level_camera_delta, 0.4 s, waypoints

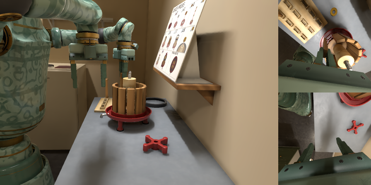R -151 132 612, 5 99 -12, 92 0 39, 76. L -69 151 922, 0 100 0, 64 0 -77, 11. Base. Camera 362, 1 24 97, 100 -4 0

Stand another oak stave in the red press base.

R500500500 L495515485499503500489 B500500500
